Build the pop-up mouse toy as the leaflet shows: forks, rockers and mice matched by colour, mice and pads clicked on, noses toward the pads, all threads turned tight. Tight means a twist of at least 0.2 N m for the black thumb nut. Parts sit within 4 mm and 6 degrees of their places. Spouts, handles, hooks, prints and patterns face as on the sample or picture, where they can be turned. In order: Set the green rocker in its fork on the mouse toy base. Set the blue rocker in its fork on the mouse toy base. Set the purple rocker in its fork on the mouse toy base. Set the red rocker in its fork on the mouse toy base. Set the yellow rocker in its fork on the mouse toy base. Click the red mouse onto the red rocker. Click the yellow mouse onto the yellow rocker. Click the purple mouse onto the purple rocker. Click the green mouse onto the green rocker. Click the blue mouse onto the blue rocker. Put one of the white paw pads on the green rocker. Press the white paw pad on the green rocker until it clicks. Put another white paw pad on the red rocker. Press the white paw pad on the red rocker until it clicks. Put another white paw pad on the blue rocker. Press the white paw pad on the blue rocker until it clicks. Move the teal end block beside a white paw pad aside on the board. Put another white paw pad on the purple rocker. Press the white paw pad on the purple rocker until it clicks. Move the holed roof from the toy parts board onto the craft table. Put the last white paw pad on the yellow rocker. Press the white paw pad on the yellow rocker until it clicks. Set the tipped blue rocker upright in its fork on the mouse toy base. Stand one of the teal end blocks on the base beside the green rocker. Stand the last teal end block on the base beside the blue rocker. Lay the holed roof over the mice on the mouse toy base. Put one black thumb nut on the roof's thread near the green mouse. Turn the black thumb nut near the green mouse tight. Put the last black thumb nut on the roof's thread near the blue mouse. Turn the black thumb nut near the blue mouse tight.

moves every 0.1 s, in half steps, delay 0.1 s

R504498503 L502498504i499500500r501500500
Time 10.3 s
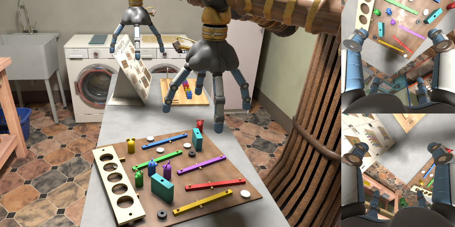C528 R462572543500600500512500401195t500390679i609500679m500609679r391500679e555518497 L523575410500600500488500599195t500610679i610500679m500390679r390500679e609518351

R504484503499500503500 L501500502500504500500t500494500i494500500m500506500r506500500
R504460503498500510500 L500502500500508500500t500488500i488500500m500512500r512500500
R504436503498500514500 L499508498500518500500t500489500i488500500m500512500r512500500
R505422502497500517500e520464495 L499514498500530500500t500491500i489500500m500511500r511500500
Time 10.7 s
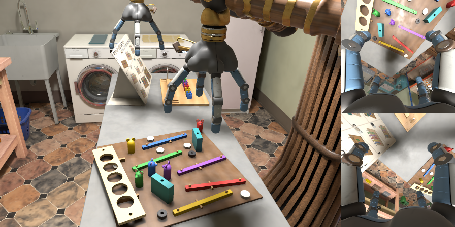C528 R462568543497600500512500401195t500390679i609500679m500609679r391500679e556516496 L523576409500600500491500600187t500604679i603500679m500397679r397500679e608519351

R505410502497500521500e526454494 L496522495498542501500t500494500i489500500m500511500r511500500
R504396505496500524500e531450494 L492530493498552501500t500495500i489500500m500511500r511500500
R506384504495500527500e532446498 L489536492500564500500t500495500i489500500m500511500r511500500
R506376504494500529500e535446499 L488540493500574500500t500493500i489500500m500511500r511500500
